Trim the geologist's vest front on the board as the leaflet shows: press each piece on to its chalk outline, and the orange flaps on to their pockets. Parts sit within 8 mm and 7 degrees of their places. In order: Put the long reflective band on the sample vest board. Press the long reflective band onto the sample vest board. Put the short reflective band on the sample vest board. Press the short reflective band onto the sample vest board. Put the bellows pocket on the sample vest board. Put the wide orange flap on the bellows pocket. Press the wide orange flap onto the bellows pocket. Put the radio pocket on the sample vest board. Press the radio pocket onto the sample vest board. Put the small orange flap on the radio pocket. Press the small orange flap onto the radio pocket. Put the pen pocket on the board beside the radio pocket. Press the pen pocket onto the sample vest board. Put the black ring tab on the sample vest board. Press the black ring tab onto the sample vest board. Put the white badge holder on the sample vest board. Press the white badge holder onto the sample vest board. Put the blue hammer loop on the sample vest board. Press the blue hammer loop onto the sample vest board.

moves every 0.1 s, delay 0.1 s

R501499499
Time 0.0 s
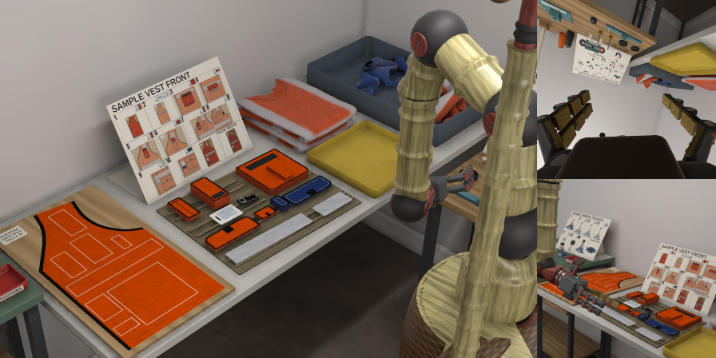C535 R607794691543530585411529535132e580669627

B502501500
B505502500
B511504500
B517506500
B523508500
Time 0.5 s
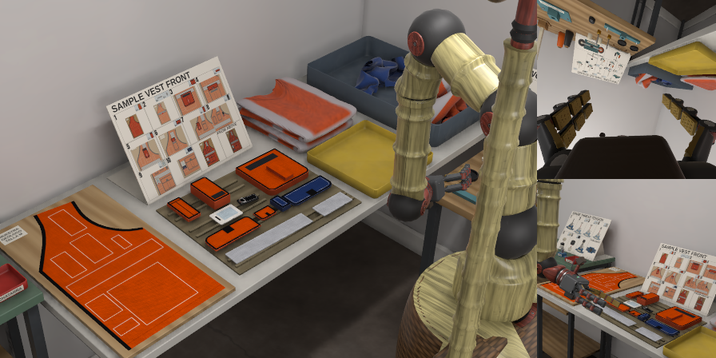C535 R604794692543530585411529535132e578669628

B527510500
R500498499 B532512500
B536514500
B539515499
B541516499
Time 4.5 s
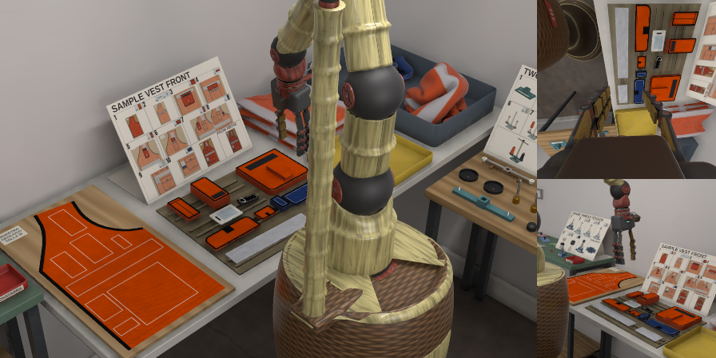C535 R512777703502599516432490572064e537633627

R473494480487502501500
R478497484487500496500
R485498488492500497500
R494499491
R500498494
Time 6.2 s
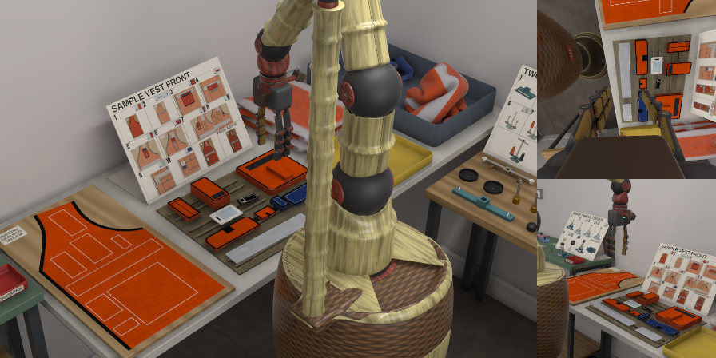C535 R500775694500600500434500575064e535633627

R501509499e498511503
R501515499e499517502
R501520499e498521503
R501524499e497523506
R501523499e497522506
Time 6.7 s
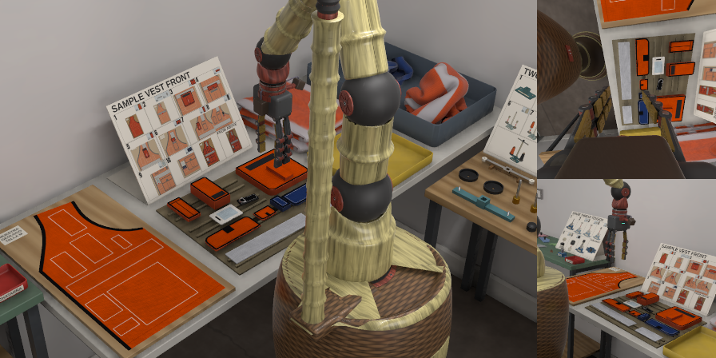C535 R500782694500600500434500575064e535639628

R501519500e498521503
R501517500e499521502
R501517499e499521502
R501519499e498521503
R501519500e498521503
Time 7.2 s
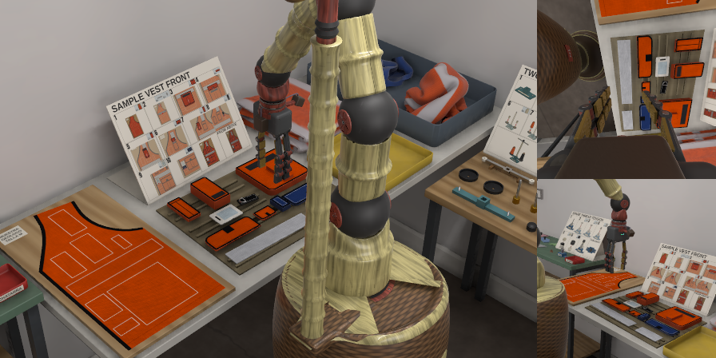C535 R500793694500600500434500575064e535650628

R501518500e499521502
R501517500e499521501
R501519499e499521502
R501519499e499521503
R501518499e499520502
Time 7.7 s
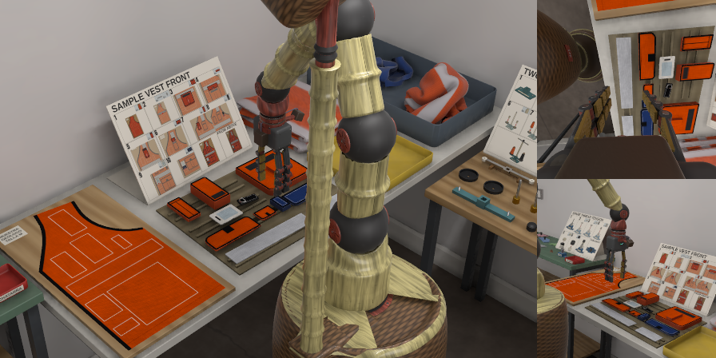C535 R500804694500600500434500575064e535660628

R501518500e499520503
R501517499e499520502
R501518499e499520502
R501517499e499520502
R501518500e498520503
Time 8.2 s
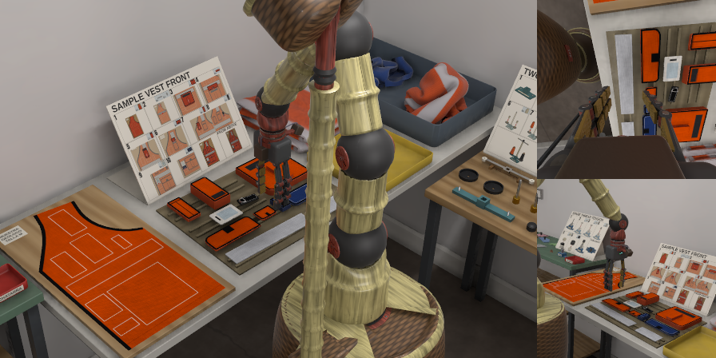C535 R500814694500600500434500575064e535670628

R500517500e499520503
R500517499e499520502
R501516499e499520501
R501514499e500519500
R501510500e501516499
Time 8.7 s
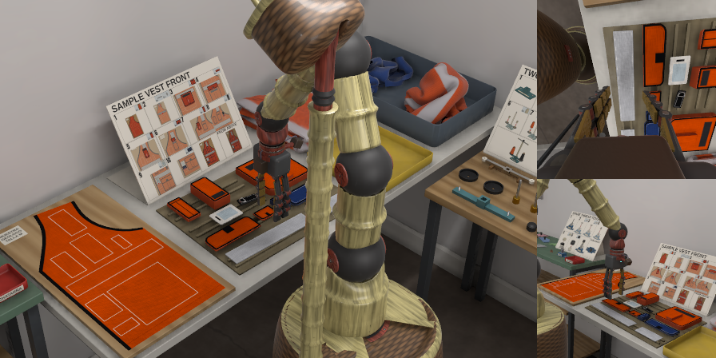C535 R500824694500600500434500575064e535680628

Re500510499
hold
hold
hold
hold
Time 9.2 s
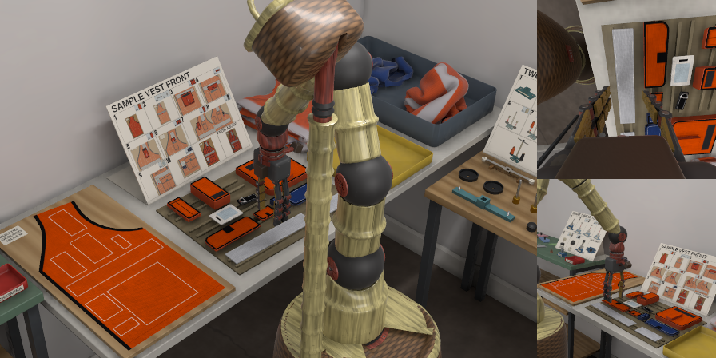C535 R500826694500600500434500575064e535684627

R500510498499500500500
R499521496498499500500
R499530497
R500532499
R501528499
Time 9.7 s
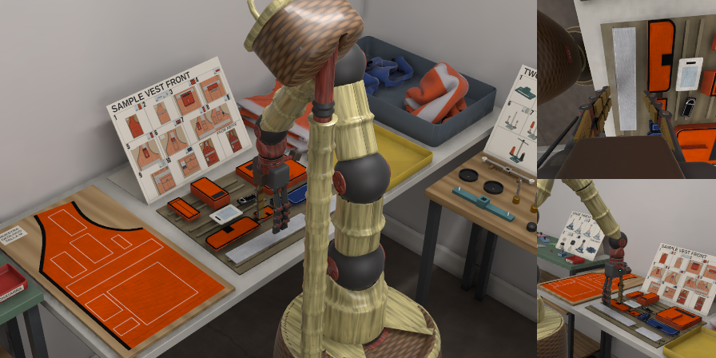C535 R499834693500600498434501575064e532687633

R502520499
R501512499
R501507499
R501504499
R501502499500500500475
